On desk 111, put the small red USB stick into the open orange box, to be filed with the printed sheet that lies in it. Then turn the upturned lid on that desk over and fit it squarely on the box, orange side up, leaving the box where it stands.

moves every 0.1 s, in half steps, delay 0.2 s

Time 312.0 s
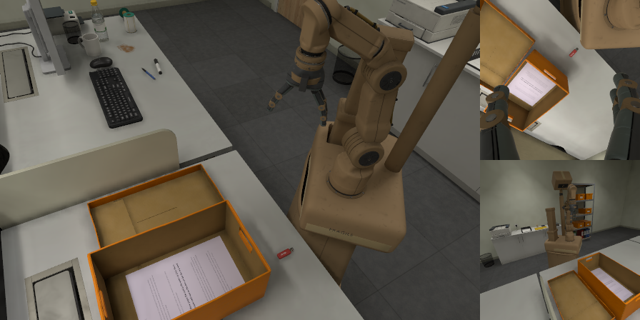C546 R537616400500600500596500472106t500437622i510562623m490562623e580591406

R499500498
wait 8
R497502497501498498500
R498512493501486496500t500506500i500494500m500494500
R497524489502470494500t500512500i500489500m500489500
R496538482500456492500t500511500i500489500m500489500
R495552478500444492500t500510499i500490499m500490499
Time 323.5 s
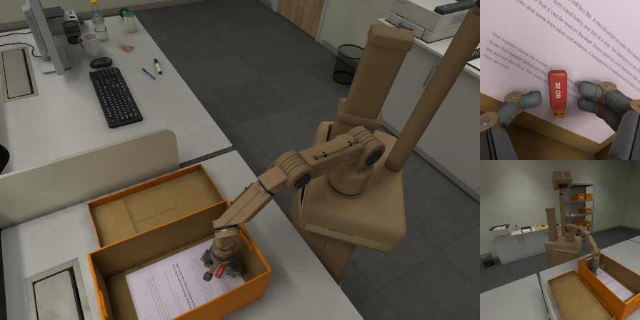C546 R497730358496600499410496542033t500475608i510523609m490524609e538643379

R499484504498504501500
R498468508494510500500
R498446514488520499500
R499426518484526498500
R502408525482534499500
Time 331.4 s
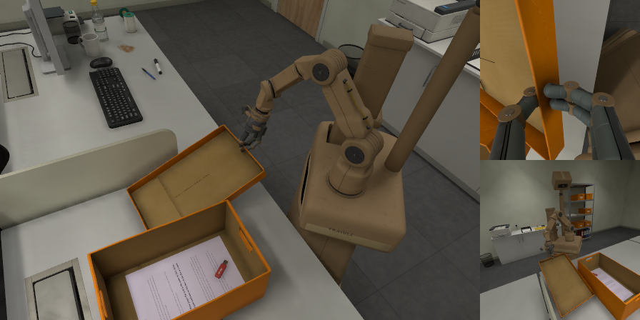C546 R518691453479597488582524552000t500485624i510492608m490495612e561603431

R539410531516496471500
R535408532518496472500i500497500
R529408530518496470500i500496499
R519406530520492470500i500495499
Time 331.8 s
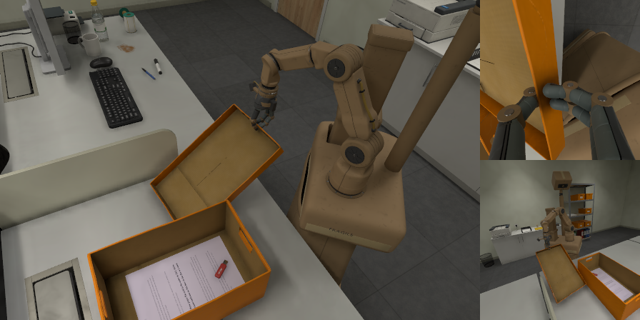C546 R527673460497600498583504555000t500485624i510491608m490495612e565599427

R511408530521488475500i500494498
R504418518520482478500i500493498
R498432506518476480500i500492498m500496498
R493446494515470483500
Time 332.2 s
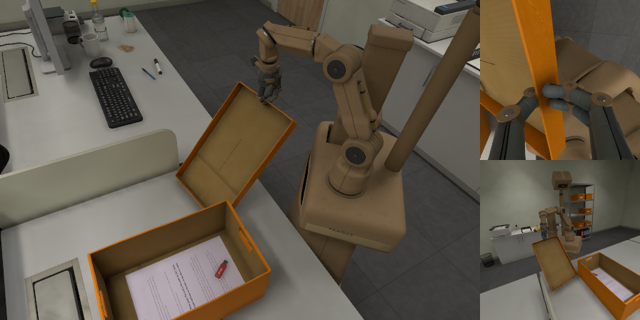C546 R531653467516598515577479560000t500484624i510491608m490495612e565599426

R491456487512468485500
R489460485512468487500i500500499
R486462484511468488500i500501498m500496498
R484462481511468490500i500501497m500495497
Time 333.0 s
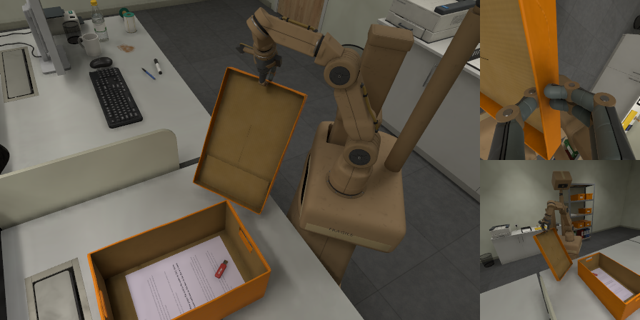C546 R526632463519587546534450580000t500485624i510493606m490495612e563597417

R479462476511468497500
R477464477513468497500i500497501
R477464477515466498500i500497501
R477462475515466500500i500496502
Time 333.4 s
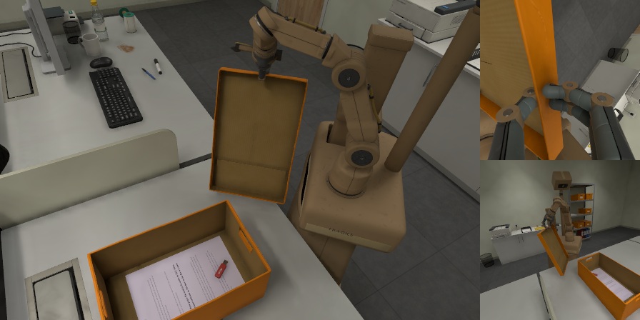C546 R522623458508581559511441580000t500484624i510491607m490494612e565595413

R477462475513468499500
R477462475514468502500i500495501
R476462475514466504500
R476460473514466504500
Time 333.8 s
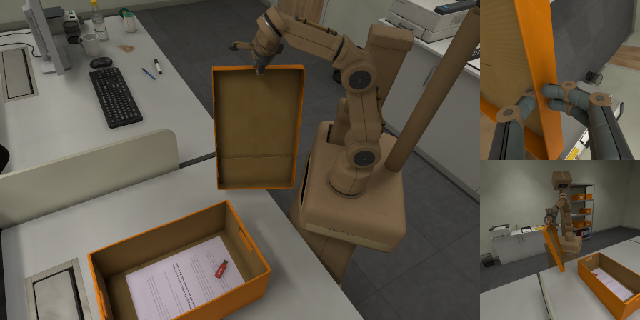C546 R517616454495575566494433574000t500483624i510490608m490493611e568594410

R476460473514466504500
R477460471515468504500
R475462469515468506500
R475462469513466507500
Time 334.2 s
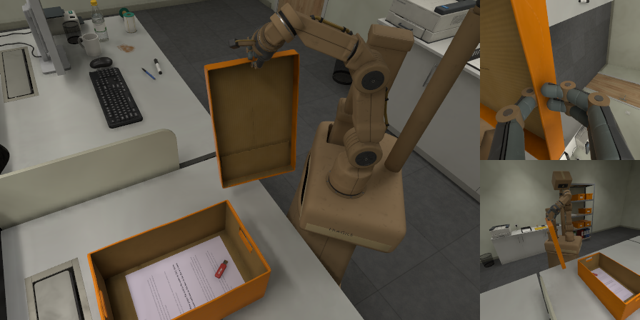C546 R512607449475567570477425563000t500482625i510489609m490492611e573592408

R475460469513466507500
R475460469514468508500
R474462466514468510500
R475462462512466511500
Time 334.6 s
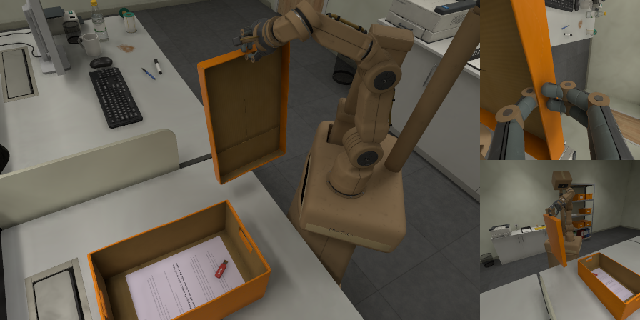C546 R506598442454557568468418547000t500482625i510489609m490492610e578591407

R475462460512466511500
R475462460512466511500
R474464458511466513500
R474466456509468515500
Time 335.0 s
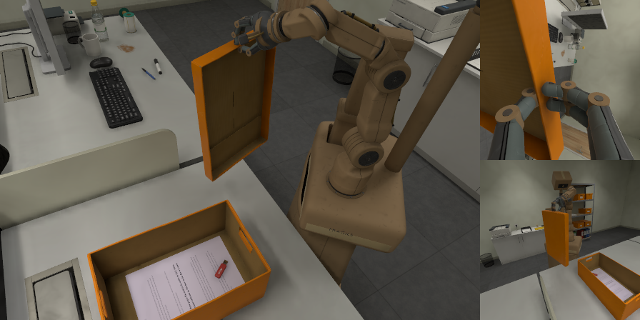C546 R500589434434547559465412531000t500482625i510490610m490492610e582591406

R475468454509468515500
R476472450509466515500
R475476446506466516500
R475480444504466516500
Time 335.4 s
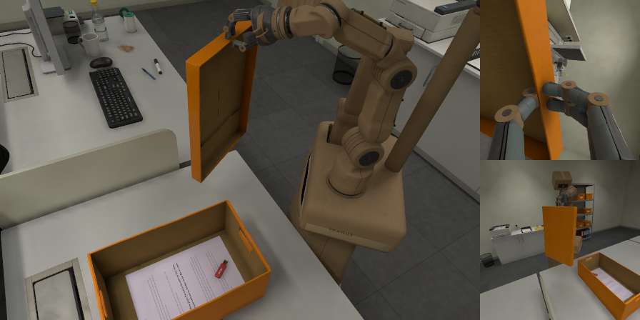C546 R495582424417535543469406516000t500481625i510490610m490492610e585590407

R474486440504466516500
R473492437504466516500
R472498435504466516500
R472500433502466517500
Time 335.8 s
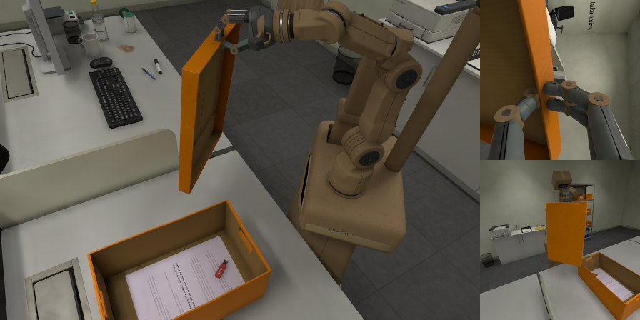C546 R489577410404522519478402504000t500481625i510491611m490492611e589590407

R475502431500466516500
R476506427500466516500
R475510421499466518500
R476516419497468520500
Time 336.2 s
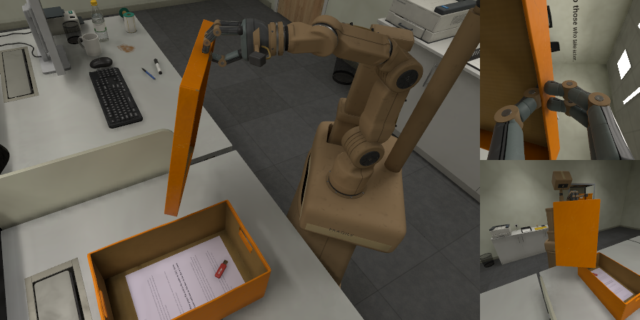C546 R484577396401511497489401499000t500481625i510491612m490492611e589590407

R477518415496470522500
R479520408494470523500
R480524404491472525500
R480528402491478527500
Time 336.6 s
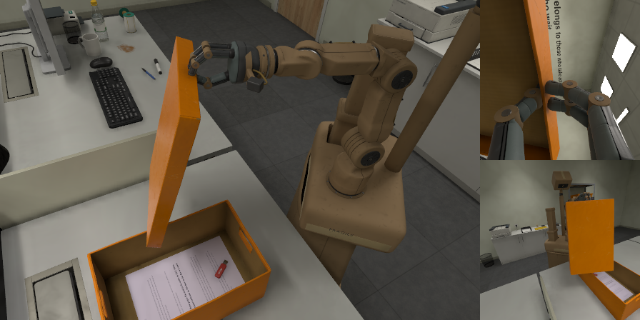C546 R479579379403495474505400501000t500482625i510492612m490493611e585590406

R483532400489480528500
R488530410490484524500
R495526424491486520500
R499522442494490517500
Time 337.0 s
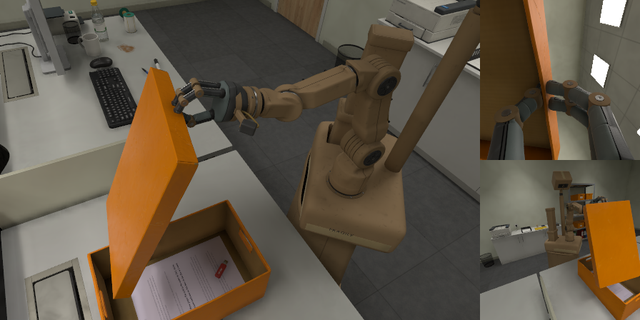C546 R475584358412474461524403511000t500482625i510492613m490493611e575592402

R499518458495494511500
R497508479
R500502494499498502500
Ri500499495
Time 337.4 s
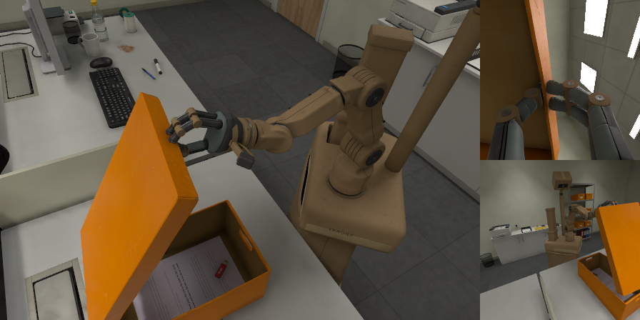C546 R475588346417463458533407517000t500481625i510492613m490493611e568595396

Rm500495496
R495502497i500499496m500494496
R485508488i500496493m500493495
R473514478500502500500i500491490
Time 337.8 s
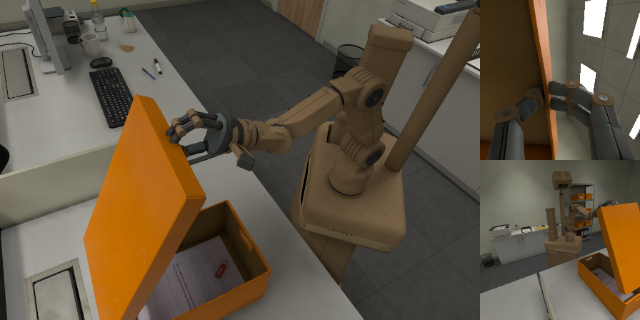C546 R475588346418463457533407517000t500482624i510495611m490494611e567595396

R462518471499504502500i500487487
R457522466501506502500
R455524466502506501500
R457526466500506500500
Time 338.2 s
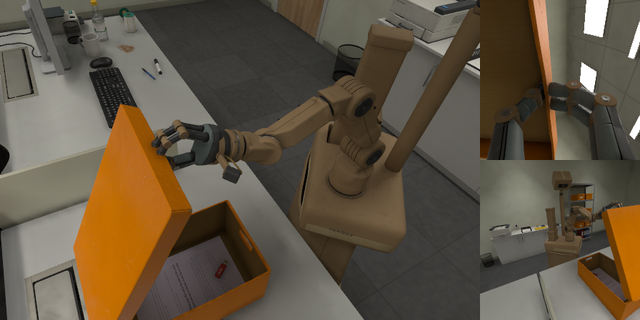C546 R469591342417463459534407516000t500482624i510494608m490494611e562599392

R470538473500506500500i500496500
R484550481500504500500i500494500
R493556488499504502500i500492500
R498558493499504502500i500490497m500495496
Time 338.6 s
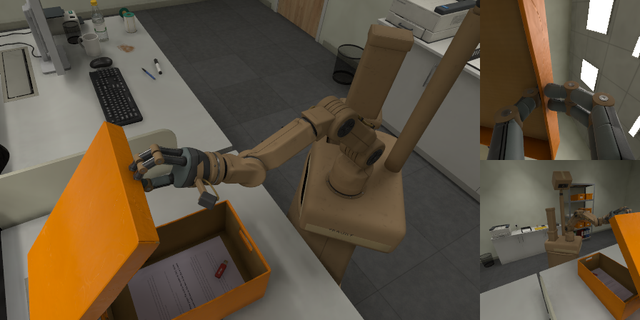C546 R461600335415463463534407514000t500482624i510492609m490493611e553609384

R503560497i500488493
R506558500500502500500i500487488
R508552502
R508540500
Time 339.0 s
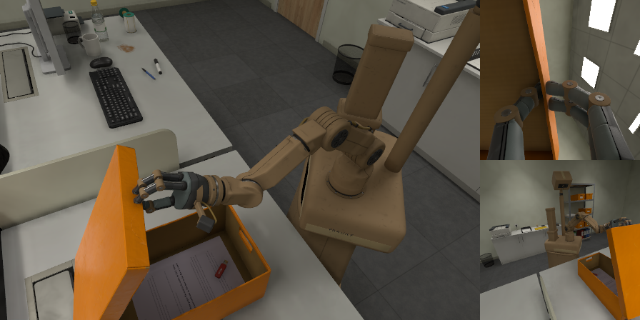C546 R461613334414463465535407513000t500480625i510491612m490493611e550613381

R510518492
R512500487500498500500
R511494497500494500500
R508496510500492500500
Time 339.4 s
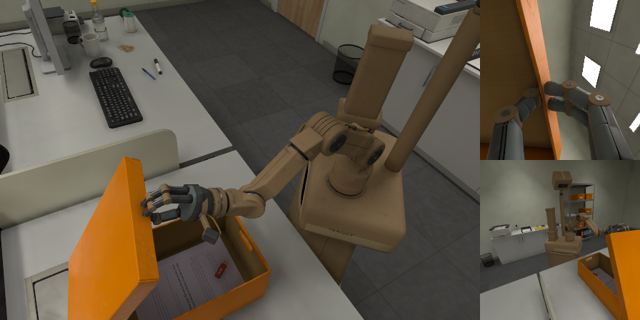C546 R463619333414463465535407513000t500480625i510491611m490493610e550614380

R504496518499490502500
R504498518499490502500
R504498518500490500500
R504498518500490500500
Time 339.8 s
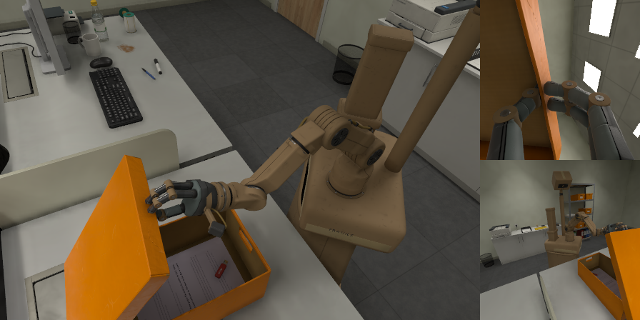C546 R465618335417463459534407515000t500480625i510491611m490492610e551612383

R504498518499490502500
R503498519499492502500
R501500521500492500500
R499498518500492500500
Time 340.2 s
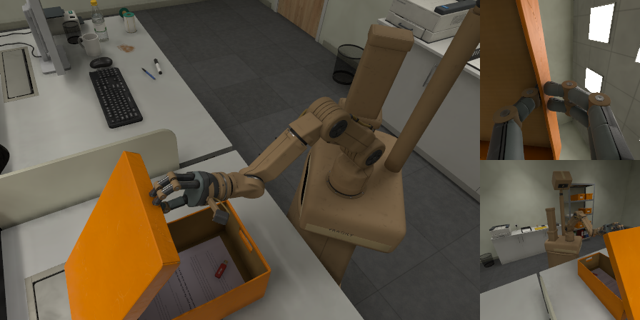C546 R466618339420463453533407518000t500480625i510491611m490492610e551609386

R499498510
hold
hold
hold
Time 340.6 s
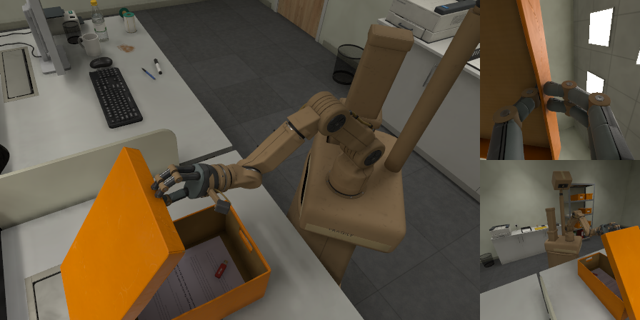C546 R466617342422463450532407519000t500480625i510491611m490492610e550608390

R500500500
R499500496
R499500489499504502500
R498500483499508502500
R495500478500510500500
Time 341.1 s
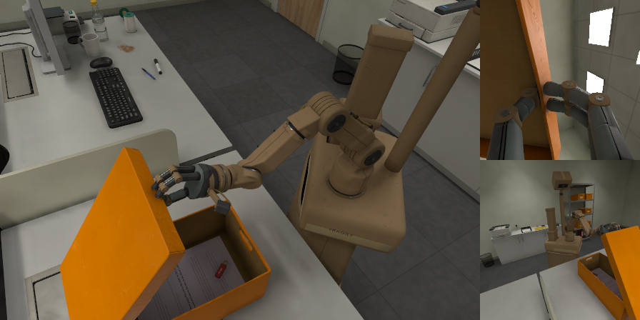C546 R466617342422463450532407519000t500480625i510491610m490492610e550608389

R496500476500510500500
R498500477499510502500
R498500477499512502500
R496500476500512500500
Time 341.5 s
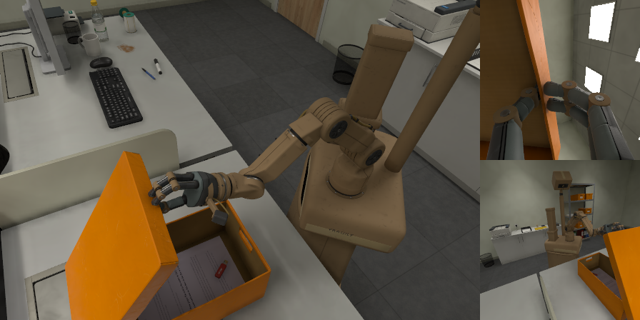C546 R466617338419463455533407517000t500480625i510491610m490492610e551610386

R498500477500510500500
R499500481500508500500
R497500487
R498498493499502502500
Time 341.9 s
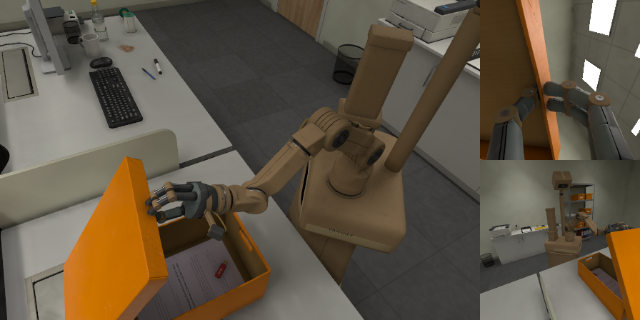C546 R465617333415463462535407514000t500480625i510491610m490492610e551612381

hold
R500500500
hold
R503500503500498500500
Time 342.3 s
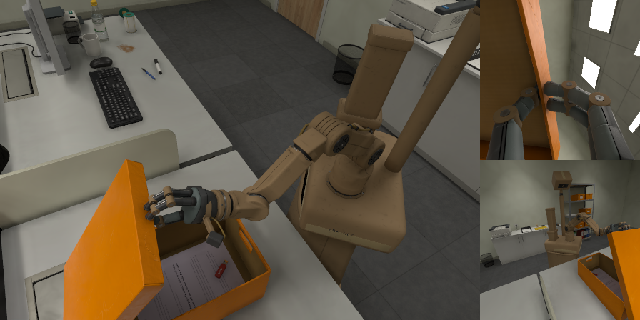C546 R465617331414462465535407513000t500480625i510491610m490492610e551614379

R508500508500496500500
R511500515500496500500
R512498518499494502500
R512498516499492502500
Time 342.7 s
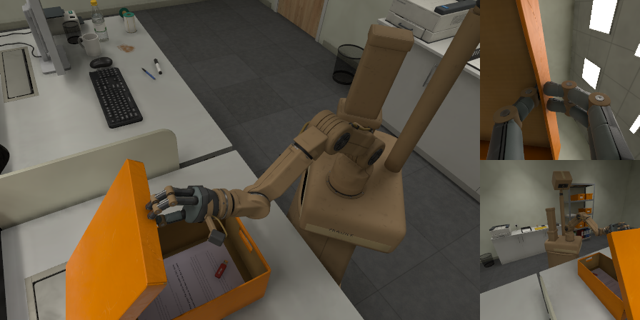C546 R466618333415463463535407513000t500480625i510491610m490492610e552611381

R511500515500492500500
R509500515500492500500
R509500515499492502500
R507498514499492502500
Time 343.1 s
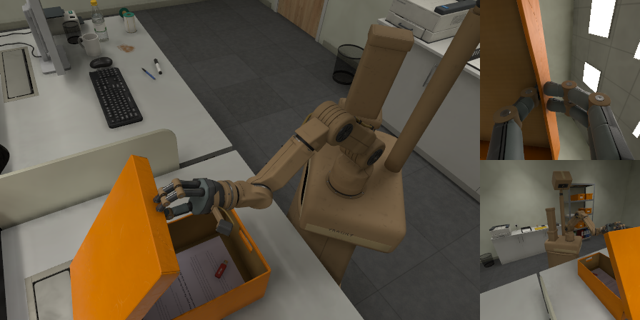C546 R469618336417463459534407515000t500480625i510491610m490492610e553609384

R507498514500492500500
R504500516500494500500
R505500514499494502500
R504500509
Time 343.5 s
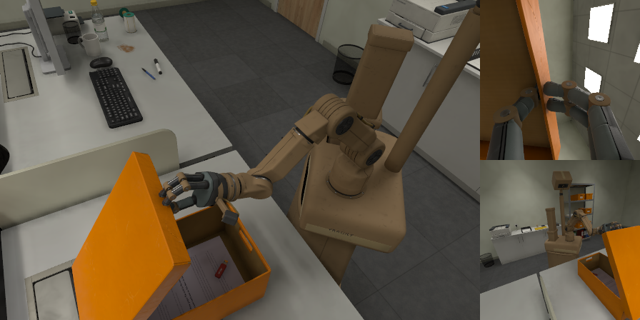C546 R471617340420463453533407517000t500480625i510491610m490492610e553606388

R501500502500498500500
hold
hold
R498500499t500499500i500507507m500507507
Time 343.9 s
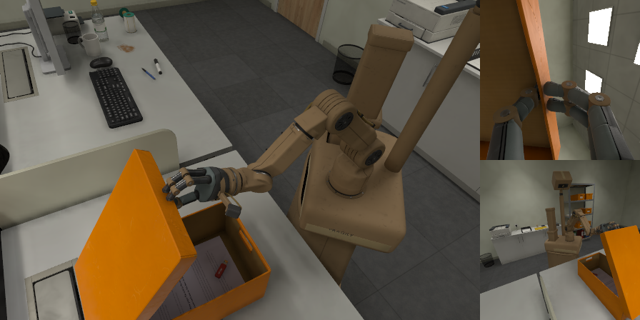C546 R472618341421463451532407518000t500480625i510491610m490492610e553606389

Rt500501500i500517510m500517510
Rt500501500i500518510m500518510
Rt500501500i500519508m500519508
Ri500520506m500520506
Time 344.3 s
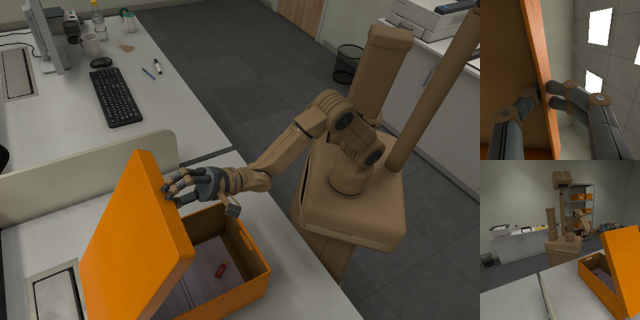C546 R471618341421463451532407518002t500479625i510495615m490497615e553606389

Ri500521505m500521505
Ri500521503m500521503
Ri500522501m500522501
Ri500522499m500522499
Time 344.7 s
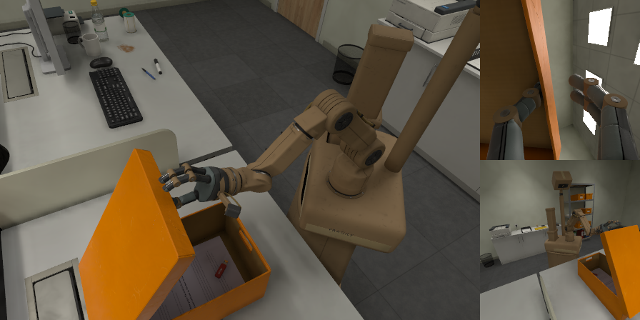C546 R471618341421463451533407518029t500479625i510522625m490524625e553606389

Ri500517500m500518499
Ri500513500m500514499
Ri500509500m500510499
R502500501i500509499m500509499
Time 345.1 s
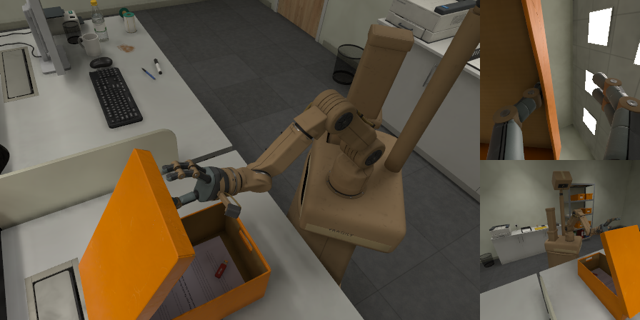C546 R471618341421463451533407518051t500479625i510544625m490546625e553606389

R512502509501496498500i500509499m500508499
R524506519503492497500i500508499m500506499
R534514528506488493500i500505499
R543522534508484492500
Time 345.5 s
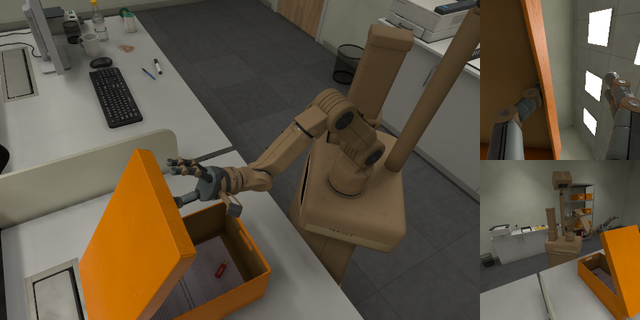C546 R473618342422463450532407518063t500479625i510555625m490558624e554605390

R548532537509484490500
R550540538509482490500
R549546535509482490500
R547550535511482488500
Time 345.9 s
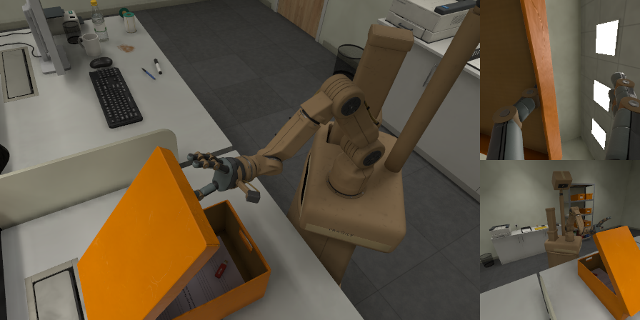C546 R482623349425471440524404516066t500479625i510560624m490561623e558600396

R546554529511480488500
R545558524511480488500
R542562519511482488500
R539566518511482488500
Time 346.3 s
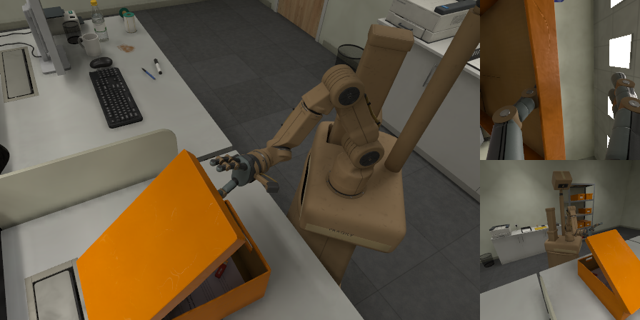C546 R495635358434483427513401511066t500480625i510560624m490561623e558599403

R535568515511482488500
R531570514511484488500
R528572511511488490500
R524574510513490491500
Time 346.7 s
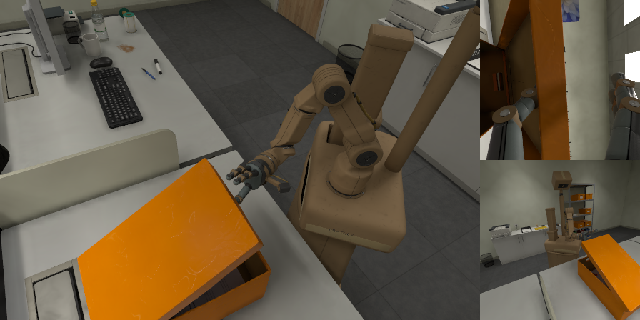C546 R503648361442493419505400505066t500480625i510560624m490561623e553602407

R520574509515492489500
R519574507515494489500
R514566504513496489500
R510556501513496489500
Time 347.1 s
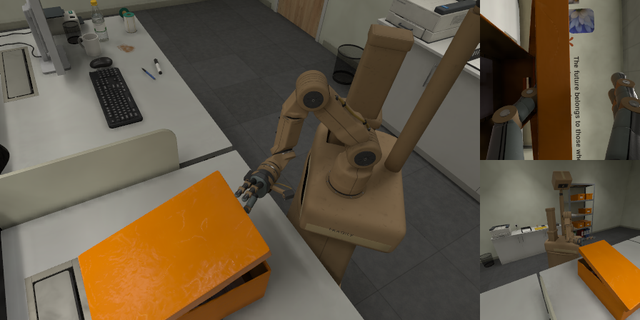C546 R509667364449505414497400495066t500480625i510560624m490561623e544612412

R506544500513496491500
R502530499512498495500
R501516498507500496500
hold
